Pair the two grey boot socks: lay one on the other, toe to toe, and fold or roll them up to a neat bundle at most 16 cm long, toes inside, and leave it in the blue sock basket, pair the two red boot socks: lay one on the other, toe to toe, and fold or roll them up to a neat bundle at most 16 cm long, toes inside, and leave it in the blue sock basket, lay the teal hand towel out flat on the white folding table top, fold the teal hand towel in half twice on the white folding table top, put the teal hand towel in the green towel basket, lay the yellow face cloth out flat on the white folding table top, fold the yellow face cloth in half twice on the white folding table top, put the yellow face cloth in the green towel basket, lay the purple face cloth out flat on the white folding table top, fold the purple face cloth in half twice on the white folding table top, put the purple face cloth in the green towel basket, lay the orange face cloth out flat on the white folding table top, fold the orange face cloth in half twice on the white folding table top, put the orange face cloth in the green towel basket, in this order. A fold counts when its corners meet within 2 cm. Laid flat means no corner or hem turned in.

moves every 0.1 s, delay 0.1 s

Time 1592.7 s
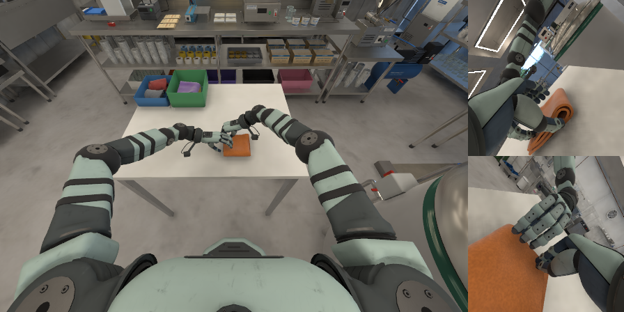C556 R488647376475597502403475505000t511534604i518538604m504541605r489538602e547582313 L484644360556583499417556501052t512493604i518429605m503428605r489428602e409586306 E500556

R501501498
hold
R501498498
hold
hold
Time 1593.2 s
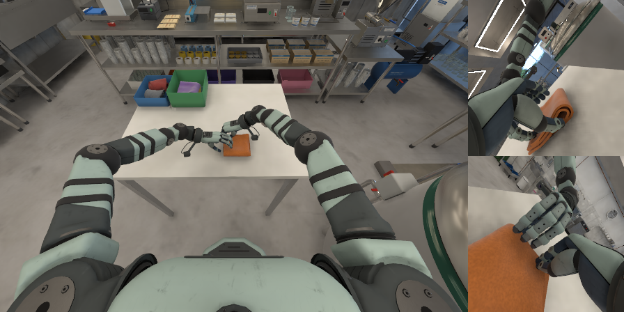C556 R488647376475597501403475505000t511534604i518538604m504541605r489538602e547583313 L484644360556583499417556501052t512493604i518429605m503428605r489428602e409586306 E500556

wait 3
R501499497500499500500 L503500498
L505500498
L507501498
L507500499
L506500499
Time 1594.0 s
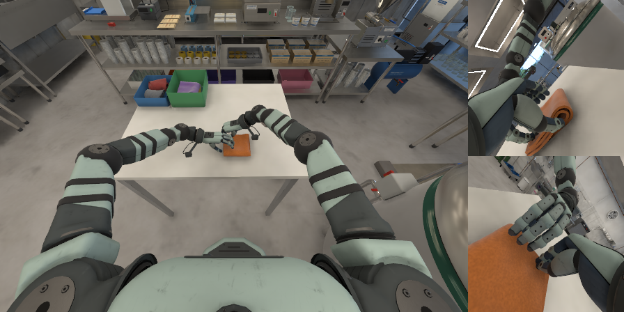C556 R488647376475597501403475504000t511534604i518538604m504541605r489538602e547583313 L486644360556583499417556501052t512493604i518429605m503428605r489428602e410586306 E500556

L504500498
L504500498
L504500498
L504500499
L504499499
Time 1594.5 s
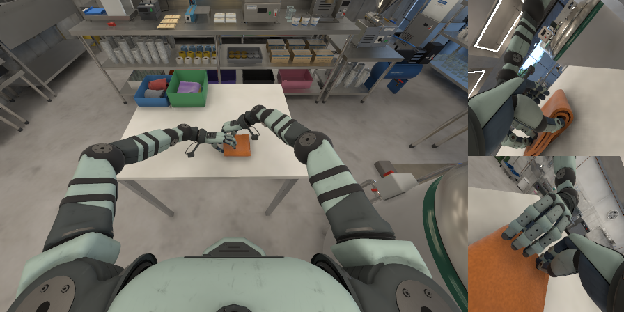C556 R488647376475597501403475504000t511534604i518538604m504541605r489538602e547583313 L488644360556583499417556501052t512493604i518429605m503428605r489428602e411587307 E500556

L503499499
hold
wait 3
L500500499
L501501499500500501500
hold
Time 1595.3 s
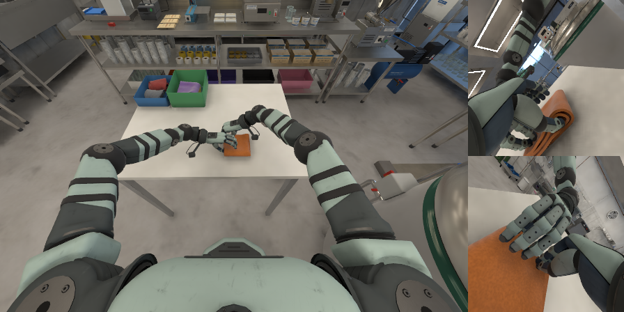C556 R488647376475597501403475504000t511534604i518538604m504541605r489538602e547583313 L489645360556583499417556501052t512493604i518429605m503428605r489428602e412587307 E500556

L501500499
hold
L501501498
hold
L501501499
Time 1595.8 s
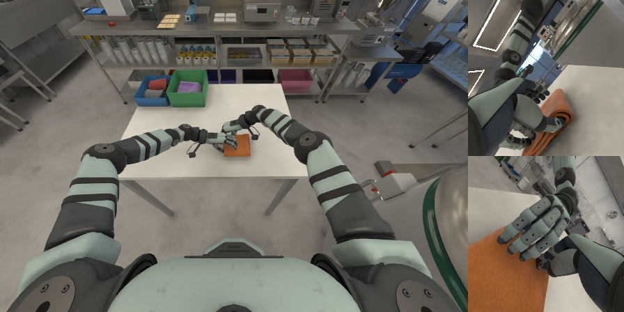C556 R488647376475597501403475504000t511534604i518538604m504541605r489538602e547583313 L489645360555583499417555501052t513493604i518429605m503428605r489428602e412587307 E500556

L501501499
Ri499496498 L501501499500499500500
L501501499
L500499499500500500500
Rt503509498 Lt500501500
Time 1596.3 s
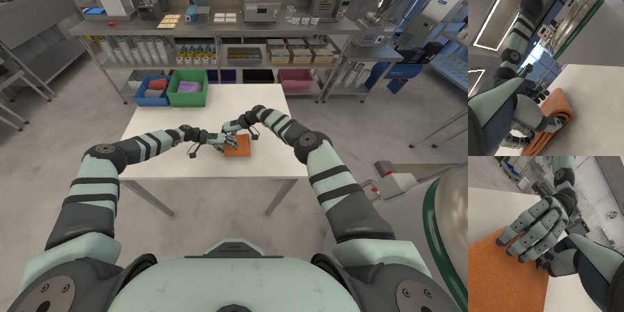C556 R488647376475597501403475504000t510534604i518538604m504541605r489538602e547583313 L489646360555583500417555500051t513492604i518429605m503428605r489428602e413587307 E500556

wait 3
Lt500501500
hold
L500500498t500502501
R501499498
R501499499
R501499500 L501500499
R502499500
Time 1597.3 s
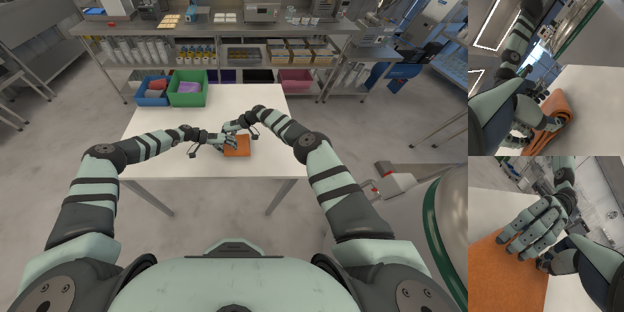C556 R488647377475597501403475504000t511534605i517538604m504541605r489538602e546583313 L489646360555583500417555501052t512493605i518429605m503428605r489428602e412587307 E500556

R502499500 Lt500502499
R501499500
R501499500
R502499500
hold
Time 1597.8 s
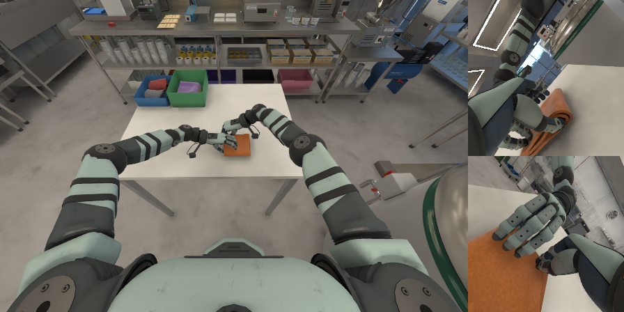C556 R488647378475597501403475504000t511534605i517538604m504541605r489538602e544585312 L489646360555583499417555501052t512493604i518429605m503428605r489428602e413587307 E500556

hold
R501499498
R501499499501500500500 Lt501502500
R501499499502500500500
R501499499503500500500
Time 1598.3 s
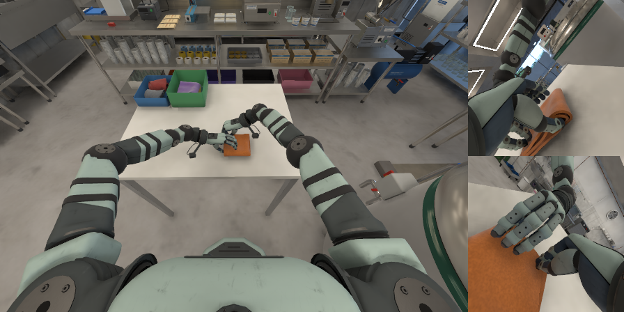C556 R489647379475597502403475504000t511534605i517538604m504541605r489538602e542586312 L489646360555583499417555501052t512493604i518429605m503428605r489428602e413587307 E500556

R502499499503500500500
R502499499503500500500
R501499499
R501499499502500500500
R501500499502500500500
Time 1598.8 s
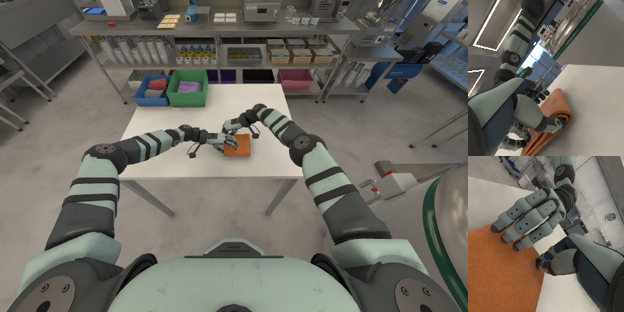C556 R489647380475597506403475502000t511534605i517538604m504541605r489538602e544585312 L489646360555583499417555501052t513493604i518429605m503428605r489428602e413587307 E500556

hold
R501499498501500500500
hold
hold
R501498497
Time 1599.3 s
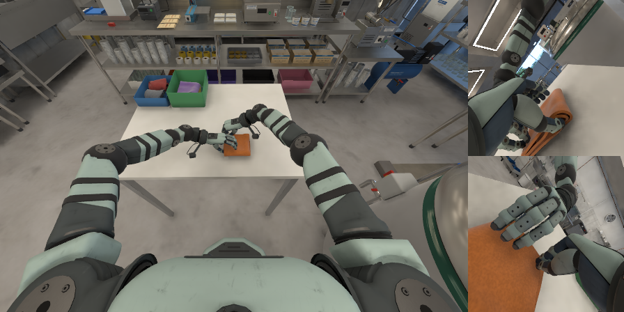C556 R489647380475596508403475502000t511534605i518538604m504541605r489538602e544585312 L489646360555583499417555501052t513493604i518429605m503428605r489428602e413587307 E500556

R501496496500501501500
R501495496
R501495496500500501500
R502496494
R503498492
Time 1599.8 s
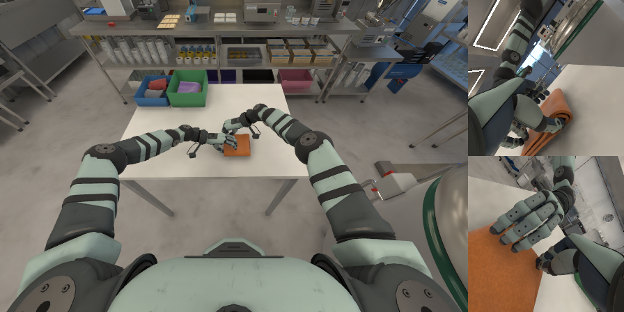C556 R489646380474596508404474503000t511534605i518538604m504541605r489538602e547583313 L489646360555583499417555501052t513493604i518429605m503428605r489428602e413587307 E500556

R504498491
R505498491
R504498491
R504499491
R504500493 Lt500501501
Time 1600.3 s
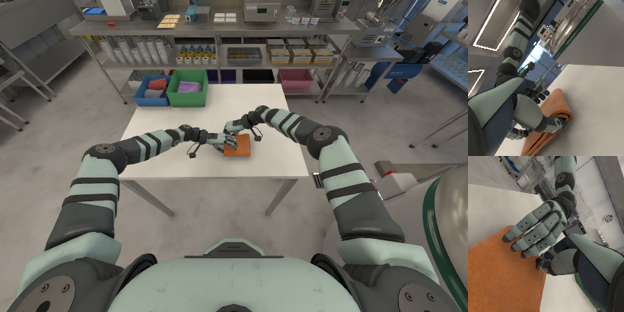C556 R490645376474596508404474502000t511534605i518538604m504541605r489538602e554578313 L489646360555583499417555501052t513493604i518429605m503428605r489428602e412587307 E500556

R503502494t502503499i500502501m500501500r500504500
hold
Ri500502501m499500500
Rt502509497i499493497m500498499r500497500
hold
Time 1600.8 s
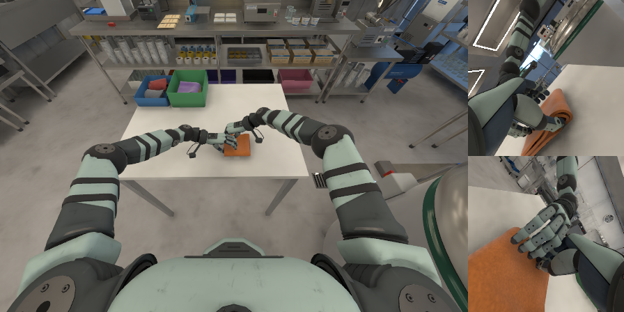C556 R491646374474596508404474502000t511534605i518542605m503542605r489542602e556577313 L489646360555583499417555501052t513493605i518429605m503428605r489428602e413587307 E500556

Lt500502499
hold
Rt502504499i500502501m500499500r500504500
R500500499i501502501
Rt502505499i500498499r500501500
R500499499t503509497i499493497m500498499r500498500
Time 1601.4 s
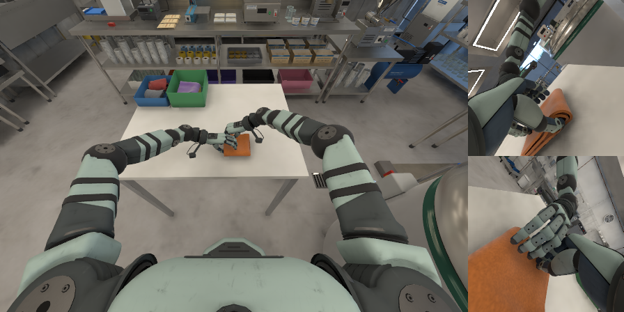C556 R491646374474596508404474502000t511534604i518541605m503542605r489541602e556577313 L489646360555583499417555501052t513493604i518429605m503428605r489428602e413587307 E500556

Ri499493497r500497500
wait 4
R501500498
Rt502504499i499499500m500499499r500504500
R501501499
R501502499t502507498i499494498m500498499r500499500
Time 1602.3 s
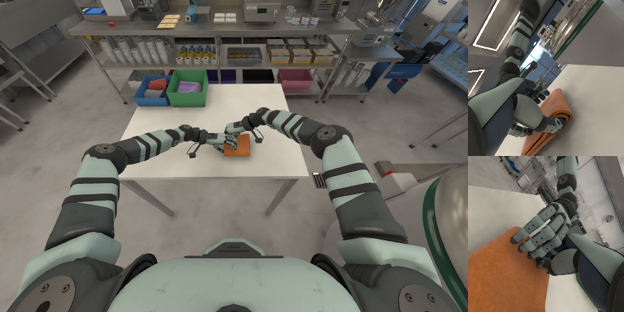C556 R491646374474596508404474502000t511536604i518540605m503542605r489539602e556578313 L489646360555583499417555501052t513493604i518429605m503428605r489428602e413587307 E500556

hold
R500501498i499493497
R500501499
R500502499
hold
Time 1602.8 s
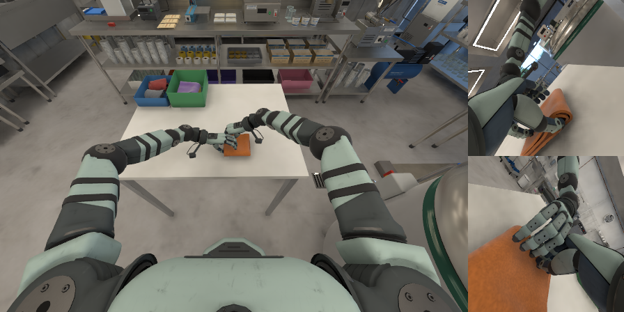C556 R491647375474596508404474502000t510536604i518540605m503542605r489538602e555579313 L489646360555583499417555501052t513493604i518429605m503428605r489428602e413587307 E500556

R501501499
R501501499
R500502499
hold
hold
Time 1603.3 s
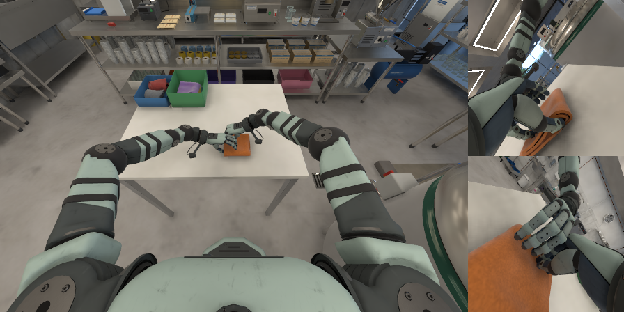C556 R491648375474596508404474502000t510536604i518540605m503542605r489538602e555580313 L489646360555583499417555501052t513493604i518429605m503428605r489428602e413587307 E500556

Lt500502501
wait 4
Lt501502499
R501499499
hold
R502499500
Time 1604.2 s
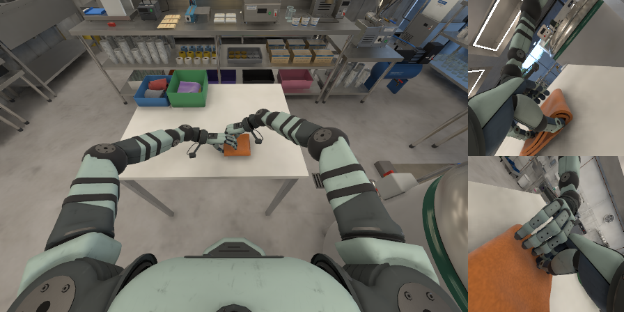C556 R491648375474596508404474502000t510536604i518540605m503542605r489538602e555580313 L489646361555583499417555501052t513493604i518429605m503428605r489428602e413587307 E500556

R502500501
R502500501
R502499501
R502499502
R502500501
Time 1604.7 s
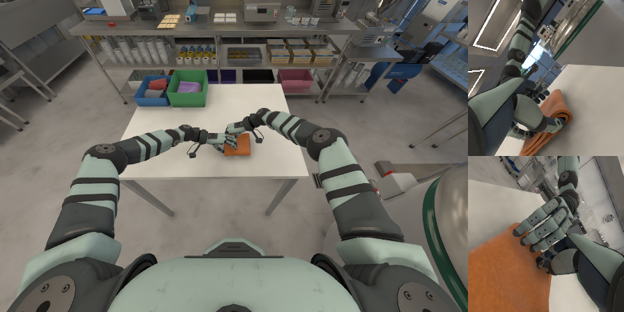C556 R492648376474596508404474502000t510536604i518540605m503542605r489538602e554580313 L489646360555583499417555501052t513493604i518429605m503428605r489428602e413587307 E500556

R502500501 Lt500501500
R502499501
R502499501
hold
Lt501502500
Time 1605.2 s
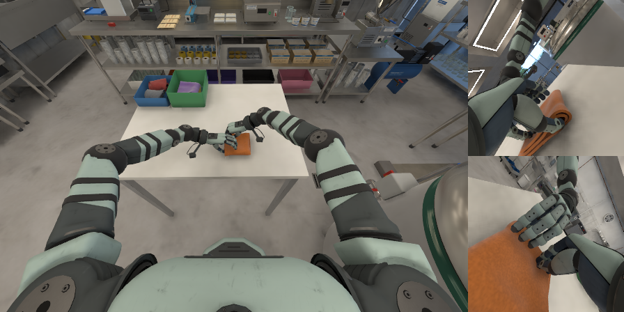C556 R493648377474596508404474502000t510536604i518540605m503542605r489538602e553581313 L489646360555583499417555501052t512493604i518429605m503428605r489428602e413587307 E500556

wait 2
Lt502502500
Rt503512495i499491496m501496498
R501498498t505523488i498485492m501493496 L500499499
R501497498t507534479i497478488m501489494
R501497498 L499499499
R500496498 L499498499
R500496498t507529481m500488493
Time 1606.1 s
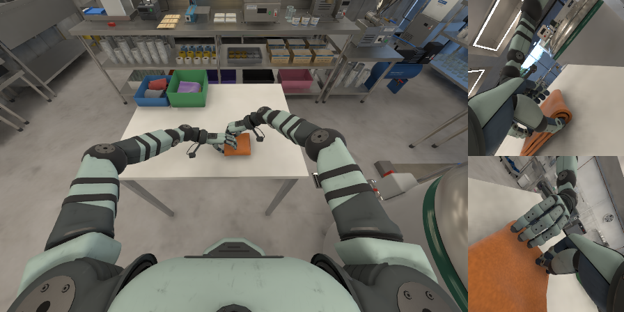C556 R493647377474596508404474502000t511541602i518537603m505543606r489538602e553581313 L489646360555583499417555501053t513494604i518429605m503428605r489428602e412587307 E500556

R500496498 L500498499t500500501
R501496498 L499498499t499499500
R501496498 L498498500
R502495498i497482489 L497498499
R502494499 L496497499
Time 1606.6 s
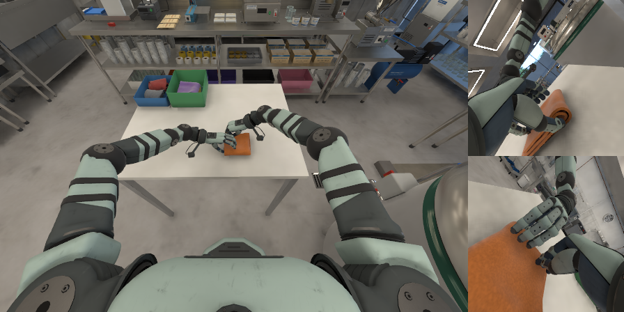C556 R493646377474596508404474502000t510541602i517536603m502542605r489538602e554579313 L488645361555583499417555501052t513493604i518429605m503428605r489428602e412587307 E500556

R503493499 L495497499
R503494498t504508497i499498499m501496498r500504500 L494497499
R503494498t503504498i501500500m501497499 L494497499
R503494498t502501499i501502500m501498499 L495497499
R503493499t501499500i501502501m500499500 L495497498
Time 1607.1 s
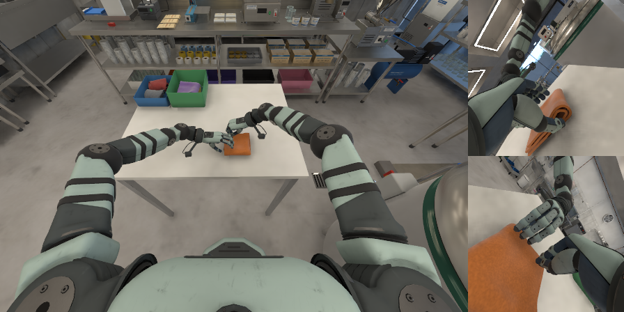C556 R494643377474596508404474502000t510540603i518538604m503543606r489541602e555577313 L485644361555583499417555501052t513493604i518429605m503428605r489428602e410586306 E500556

R504494499500501500500t501497501i501503501 L494497499
R508495498499503500500t501499500i501501501 L494496501500498501500
R511495498498504500500t501498500i501501500 L495495503500496503500
R513494499498505501500 L495494503500495504500
R513494499499505501500t500499500 L495494503500495504500
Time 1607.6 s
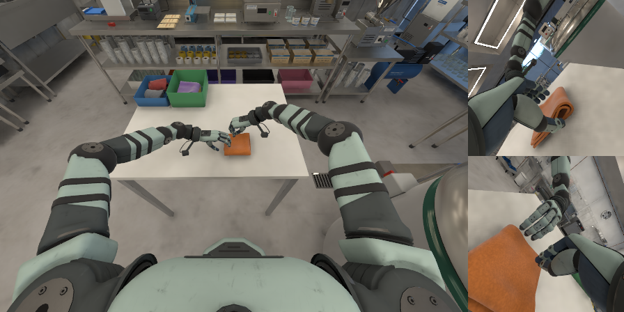C556 R498640377474596507404474507000t510538602i519539604m502543606r489542602e559574312 L482643362553585501415553498052t513493604i518429605m503428605r489428602e408584305 E500556

R513495498499505501500t501500500 L495494503500495503500
R512495499498505500500 L495494503499496503500
R513495499498505500500 L495494503499495504500
R512495499499505501500 L495494503500495504500
R513495499499506501500m501498499 L495494503500495504500
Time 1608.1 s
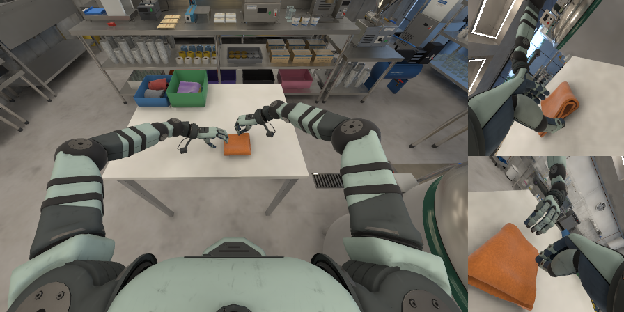C556 R504638377474596507405473517000t510539602i520540604m502543606r489542602e566571311 L479640364548588505413548489052t513493604i518429605m503428605r489428602e405579304 E500556

R512494499499505501500 L495494503500496504500
R512495499498505500500t501500500 L495494504500495504500
R513496499498505500500t500500499 L495495504500495503500
R514497499499506500500t500500499 L495496507499494503500
R515499499500506500500t499500500 L496497509499493504500
